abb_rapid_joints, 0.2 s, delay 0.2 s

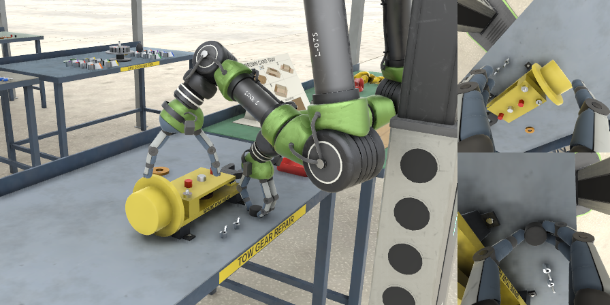R joints -55 -20 107 -38 -73 -108, 290 -30 16, -1 0 -100, -98 18 1, 27, tips 0 -21 144, 12 22 146, -12 24 146. L joints -16 -23 138 -34 -92 -127, 337 211 184, 0 0 -100, 71 71 0, 126, tips 0 73 145, 12 -72 147, -12 -72 146. Torso joints 738. Base. Camera -292 1001 565, 52 -79 -32, -84 -55 2
T_ROB_R: MoveAbsJ [-55.2,-19.9,107.1,-37.5,-72.5,-107.6], vmax, fine, tool0;
T_ROB_R: g_MoveTo 26.5;
T_ROB_R: Set_thumb [0.0,-20.9,143.7];
T_ROB_R: Set_index [11.5,21.6,146.3];
T_ROB_R: Set_middle [-11.5,23.7,146.3];
T_ROB_L: MoveAbsJ [-16.1,-23.1,137.6,-34.1,-91.8,-127.1], vmax, fine, tool0;
T_ROB_L: g_MoveTo 126.1;
T_ROB_L: Set_thumb [0.0,72.9,145.1];
T_ROB_L: Set_index [11.5,-71.7,146.6];
T_ROB_L: Set_middle [-11.5,-72.3,146.2];
Set_torso [738.1];
Set_base [0.0,0.0,0.0];

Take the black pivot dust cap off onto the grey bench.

T_ROB_R: MoveAbsJ [-55.4,-19.9,107.0,-37.6,-72.6,-107.4], vmax, fine, tool0;
T_ROB_R: g_MoveTo 41.6;
T_ROB_R: Set_thumb [0.0,-30.7,143.8];
T_ROB_R: Set_index [11.5,33.1,146.4];
T_ROB_R: Set_middle [-11.5,34.1,146.3];
T_ROB_L: Set_thumb [0.0,72.6,145.0];
T_ROB_L: Set_index [11.5,-70.8,146.4];
T_ROB_L: Set_middle [-11.5,-72.2,146.3];
Set_base [0.1,0.0,0.0];
